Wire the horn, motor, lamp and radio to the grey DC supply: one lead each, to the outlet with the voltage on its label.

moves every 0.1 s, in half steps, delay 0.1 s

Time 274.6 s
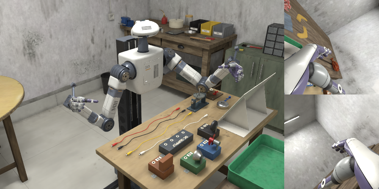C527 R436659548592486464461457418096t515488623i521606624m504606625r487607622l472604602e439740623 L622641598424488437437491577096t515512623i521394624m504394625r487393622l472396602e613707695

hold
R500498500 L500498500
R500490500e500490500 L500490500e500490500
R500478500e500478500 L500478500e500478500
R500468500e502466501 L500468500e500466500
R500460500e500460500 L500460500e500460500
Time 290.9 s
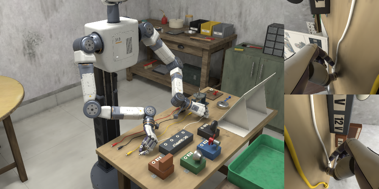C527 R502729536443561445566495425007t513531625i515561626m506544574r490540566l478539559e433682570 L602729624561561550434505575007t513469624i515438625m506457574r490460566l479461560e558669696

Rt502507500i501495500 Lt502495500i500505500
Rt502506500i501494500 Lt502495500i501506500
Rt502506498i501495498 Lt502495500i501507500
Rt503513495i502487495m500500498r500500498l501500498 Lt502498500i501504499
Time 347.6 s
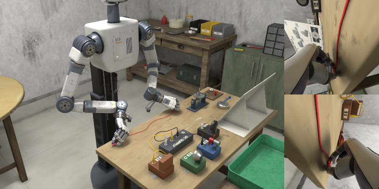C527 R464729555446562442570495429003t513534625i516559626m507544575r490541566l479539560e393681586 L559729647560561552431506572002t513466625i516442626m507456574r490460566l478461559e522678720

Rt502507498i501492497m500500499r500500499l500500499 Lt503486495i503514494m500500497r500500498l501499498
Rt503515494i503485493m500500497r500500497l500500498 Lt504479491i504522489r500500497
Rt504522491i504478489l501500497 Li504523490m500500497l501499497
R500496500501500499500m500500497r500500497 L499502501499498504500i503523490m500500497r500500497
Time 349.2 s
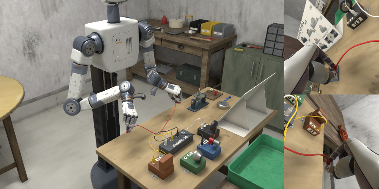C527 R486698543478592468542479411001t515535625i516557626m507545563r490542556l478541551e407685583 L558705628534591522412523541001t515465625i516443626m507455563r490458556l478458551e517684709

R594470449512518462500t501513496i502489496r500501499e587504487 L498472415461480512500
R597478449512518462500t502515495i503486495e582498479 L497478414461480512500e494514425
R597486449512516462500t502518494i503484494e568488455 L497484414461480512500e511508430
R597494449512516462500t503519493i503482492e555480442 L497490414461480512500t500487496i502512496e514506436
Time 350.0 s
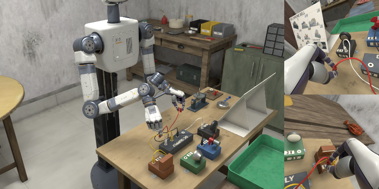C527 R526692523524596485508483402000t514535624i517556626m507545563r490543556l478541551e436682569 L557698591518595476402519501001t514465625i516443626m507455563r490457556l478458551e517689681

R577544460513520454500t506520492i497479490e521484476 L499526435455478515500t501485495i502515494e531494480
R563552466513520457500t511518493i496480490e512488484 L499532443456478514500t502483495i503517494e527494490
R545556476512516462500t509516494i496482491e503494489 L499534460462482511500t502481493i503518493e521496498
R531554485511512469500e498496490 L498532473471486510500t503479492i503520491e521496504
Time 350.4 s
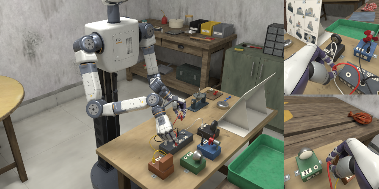C527 R543699515550586490490493401000t507539623i520555626m507545563r490543556l478541551e442678564 L557702577516586451402508482001t513465624i516444625m507455563r490457556l478458551e523687676

R515548493505508483500e498498496 L500532483483492506500i503520491e521496501
R508536497 L500526489t503487496i499513495e513496498
R503522500t510515494i497484492 L501516496t508494499i492508497e506498500
Rt510509498i496490496 Lt508496499i493507497
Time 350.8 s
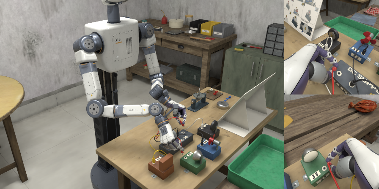C527 R548708513561579490484500401000t506540622i523553625m507545563r490543556l478541551e442678563 L557708572516579440403501475000t507459622i524446625m507455563r490457556l478458551e526687676

Rt510505499i497493497 Lt509493498
Lt504489497
Rt507509498 Lt502489497
Rt503510497 Lt500489497
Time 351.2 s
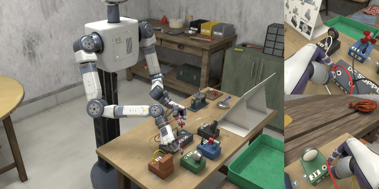C527 R548709513561579490484500401000t510536624i517556626m507545563r490543556l478541551e442678563 L557709572516579440403501475001t512465624i516444626m507455563r490457556l478458551e527686676

hold
Rt501510497
hold
hold
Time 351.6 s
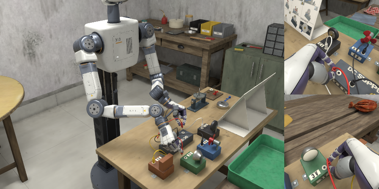C527 R548709513561579490484500401000t510535624i517556626m507545563r490543556l478541551e442678563 L557709572516579441403501475000t508464624i516444626m507455563r490457556l478458551e527686676

hold
hold
R501500499t503508498i501492497 L501502499t504491498i502509497
R504502498i500493497 L501502496t504492498i502508497
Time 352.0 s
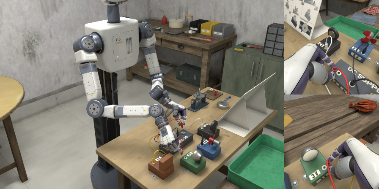C527 R548709513561579490484500401000t509536624i517556626m507545563r490543556l478541551e442678563 L557709572516579441403501475000t508464624i516444625m507455563r490457556l478458551e527686676

R506502500t503507499i500493498m500500501r500500501 L501502496499500501500t504493498m500500501r500500501
R506502500i500494498l500500501 L501502496i500507498m500501502l501500501
Rt503506498m500499502r500500502 Li500506498r500501501l501501501
Rt503506498l501500502 Lt504493499m500500502r500501501l501501501
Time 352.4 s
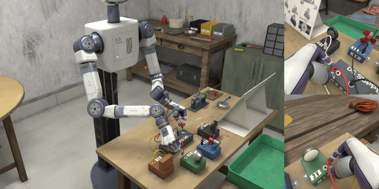C527 R549709513561579490484500401001t509535624i516557626m507545564r490543557l478541551e443678564 L557710571515579440403500475000t509465624i516444626m507455564r490457557l478458552e527686676

Rm500500502l501499501 Lt504494499r500501501l500501501
Rr500499501l501499501 Lm500500501r500500501
Rm500500501 Li501506498l500500501
hold
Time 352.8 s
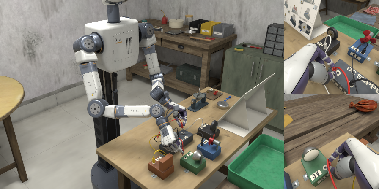C527 R549709513561579490484500401001t510535624i516556625m507545566r490542558l479541553e443678564 L557710571515579440403500475001t510465624i516444626m507455565r490458558l478459553e527686676

R503500497503500500500i501495499 L501500496500500503500m500500501r500500501
R510502496507500501500m500500501l500500501 L505502491499500513500
R517502494509500503500t503506499r500500501 L510504484498500520500e527492487
R518506493509500503500i501494498 L511506483498500523500e538488486
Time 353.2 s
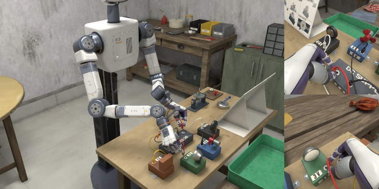C527 R550710513560579492484503401001t510535624i516557626m507544566r490542559l478540554e444677563 L557710570511579440403494475001t510465624i516444626m507456566r490458559l478459553e527686675

R517510494509500503500 L511510486499500518500e528490488
R511510497507500501500t505507499 L507510493499500513500
R504506498 L501508496
R499508499 L499506499
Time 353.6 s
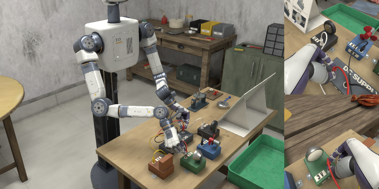C527 R553712512559580496484508402001t512534625i517557626m507544567r490542560l478540554e449675562 L559712567502579439405483475001t510465624i516444626m507456566r490458559l478459553e532685673

R499508499 L499508499
R500510500 L500508500
R500508500 L500508500
hold
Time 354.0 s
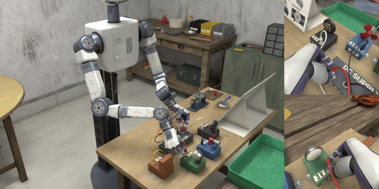C527 R553713512559580496484508402001t514534625i517557626m507544567r490542560l478540554e449676563 L559713567502579438405483475001t510465624i516444625m507456566r490458559l478459553e532685673

L500504500
Lt502492498i501507498
Lt502491497i501508497
Lt501489497i501510497m500500498r499500499l500500499
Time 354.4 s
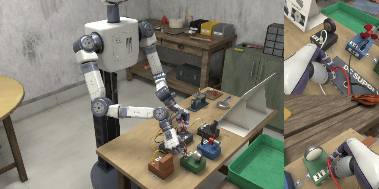C527 R553713512559580496484508402001t514534625i517557626m507544567r490542560l478540554e449676563 L559713567502579438405483475001t511465624i517444626m507456566r490458559l478459553e531685673

R501500501t502508498i501492498 Lt501488496r499499498l500499498
R501496501t502510497i501491497m500500499r500500499l501500499 Lt501487496i502512496m500500497
R501492499t502507498i501493498 Lr500499498
R501490499
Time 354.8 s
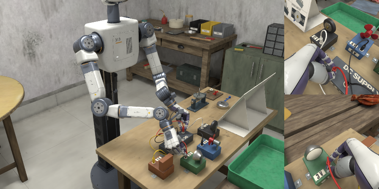C527 R553713512559580496484508402001t514535625i516557626m507544566r490542559l479540554e449676563 L559713567502579438405483475000t509464624i517444626m507455564r490457557l478458552e531685673

R501492499 Lt502489497
Rm500500501l500500501
hold
hold
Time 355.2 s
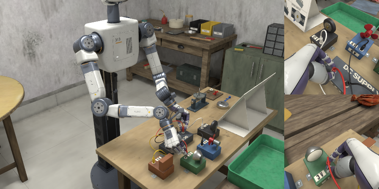C527 R553711512559580496484508402001t514534625i517557626m507544566r490542559l479540554e449675562 L559713567502579438405483475000t508464624i517445626m507455563r490457556l478458551e531685673

R499500501496500504500
R497502503490500507500
R499504501
R500508500
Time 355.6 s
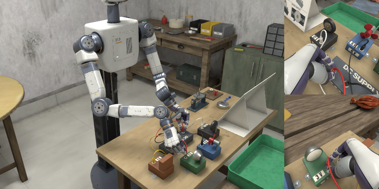C527 R553712512557582493484503401001t514534625i517557626m507544567r490542559l478540554e449676563 L559713567502579438405483475000t508464624i517445625m507456563r490457556l478458551e531685673

R500510500
R500510500
hold
hold
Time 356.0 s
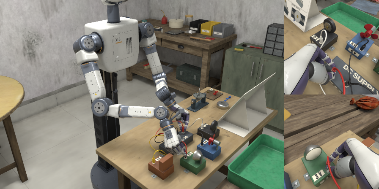C527 R553713512557582493484503401001t514534625i517557626m507544567r490542559l478540554e449676563 L559713567502579438405483475000t507464624i517445625m507456563r490457556l478458551e531685673

hold
R501506501496500502500t502509497i501491497 L504504498500500503500t503484495i502513495
R501508501493500502500m500500499l500501499 L504508498i502514494
R501510501493500502500t502510497i501490497m500500498r500501499 L504510498t502484494
